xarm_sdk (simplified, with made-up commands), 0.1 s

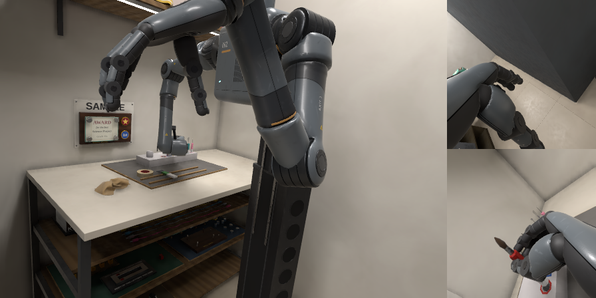R 137 -617 150, 43 -90 -10, -90 -43 -1, 11, tips 17 33 123, 25 61 124, 6 60 124, -13 42 56. L 421 358 384, 1 0 -100, -100 0 -1, 96, tips 17 13 122, 29 -106 123, 6 -107 125, -18 -107 121. Base. Camera 502 704 402, -46 -87 -20, -89 44 11
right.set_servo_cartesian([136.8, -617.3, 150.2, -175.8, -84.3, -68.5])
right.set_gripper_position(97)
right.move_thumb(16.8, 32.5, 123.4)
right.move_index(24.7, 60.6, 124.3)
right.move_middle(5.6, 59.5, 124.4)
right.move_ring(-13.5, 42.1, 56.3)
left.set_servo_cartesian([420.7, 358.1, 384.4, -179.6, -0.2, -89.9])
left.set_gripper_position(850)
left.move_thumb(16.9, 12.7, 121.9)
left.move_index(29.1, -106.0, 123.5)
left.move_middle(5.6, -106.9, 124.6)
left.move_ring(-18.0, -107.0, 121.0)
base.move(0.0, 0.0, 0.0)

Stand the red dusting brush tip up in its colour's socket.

right.set_servo_cartesian([144.5, -633.6, 144.3, -178.3, -84.3, -66.0])
right.set_gripper_position(0)
right.move_thumb(18.4, 45.1, 119.8)
right.move_index(23.8, 54.1, 121.8)
right.move_middle(5.6, 53.1, 121.6)
right.move_ring(-13.4, 42.1, 56.2)
left.set_servo_cartesian([421.0, 358.2, 384.1, -179.7, -0.2, -89.9])
left.move_thumb(16.8, 12.6, 122.0)
left.move_index(29.1, -105.9, 123.5)
base.move(0.1, 0.0, 0.0)
